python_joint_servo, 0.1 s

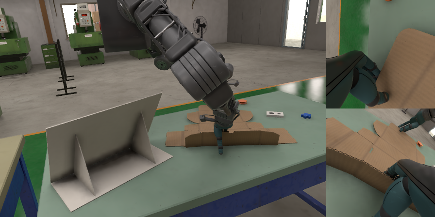R joints 28 59 -80 108 57 -27 -25, 321 -170 19, 1 -4 -100, 30 95 -3, 96, tips 15 -12 123, 21 106 124, 4 107 126, -13 107 121. L joints 26 22 -40 72 19 -105 79, 447 261 30, -57 -16 -80, -35 -84 41, 22, tips 15 -30 125, 21 -66 126, 4 -68 126, -13 -60 120. Torso joints 506. Base. Camera -20 -1008 521, 13 93 -35, 98 -16 -7
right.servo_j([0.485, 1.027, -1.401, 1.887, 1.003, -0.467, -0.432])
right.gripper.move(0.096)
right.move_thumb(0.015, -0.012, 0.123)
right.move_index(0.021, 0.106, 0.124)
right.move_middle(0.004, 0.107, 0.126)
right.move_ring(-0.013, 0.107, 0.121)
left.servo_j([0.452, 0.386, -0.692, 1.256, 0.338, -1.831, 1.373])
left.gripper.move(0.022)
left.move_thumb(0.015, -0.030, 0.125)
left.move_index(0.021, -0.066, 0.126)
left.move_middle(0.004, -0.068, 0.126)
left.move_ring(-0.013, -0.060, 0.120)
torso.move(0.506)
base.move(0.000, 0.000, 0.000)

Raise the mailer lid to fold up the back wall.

right.servo_j([0.480, 0.998, -1.398, 1.863, 0.947, -0.532, -0.378])
right.move_middle(0.001, 0.107, 0.127)
right.move_ring(-0.013, 0.107, 0.122)
left.servo_j([0.388, 0.448, -0.661, 1.376, 0.378, -1.759, 1.323])
left.gripper.move(0.008)
left.move_thumb(0.015, -0.029, 0.125)
left.move_index(0.021, -0.063, 0.125)
left.move_middle(0.004, -0.058, 0.122)
left.move_ring(-0.013, -0.067, 0.122)
torso.move(0.505)
